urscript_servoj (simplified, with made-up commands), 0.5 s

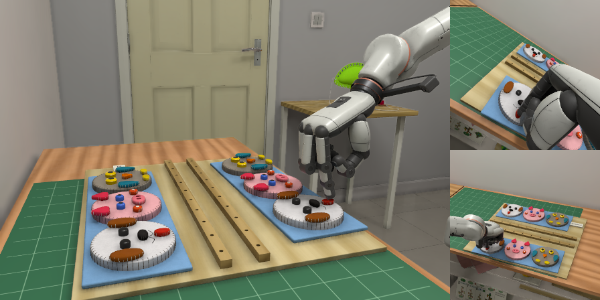R joints 27 -12 135 43 37 -76, 504 -92 59, 8 13 -99, 100 3 9, 0, tips 30 63 114, 24 70 177, 9 62 105, -14 57 94, -32 55 85. Torso joints 269. Base. Camera 909 497 321, -30 -92 -26, -95 31 1
servoj([0.4793, -0.2156, 2.3640, 0.7452, 0.6466, -1.3284])
rq_move(255)
set_thumb([0.030, 0.063, 0.114])
set_index([0.024, 0.070, 0.177])
set_middle([0.009, 0.062, 0.105])
set_ring([-0.014, 0.057, 0.094])
set_little([-0.032, 0.055, 0.085])
set_torso([0.269])
set_base([0.000, 0.000, 0.0000])

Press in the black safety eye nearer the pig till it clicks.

servoj([0.4507, -0.0818, 2.2036, 0.6975, 0.6436, -1.2550])
set_thumb([0.030, 0.063, 0.115])
set_index([0.024, 0.068, 0.177])
set_ring([-0.015, 0.057, 0.094])
set_torso([0.270])
set_base([0.000, 0.000, 0.0002])
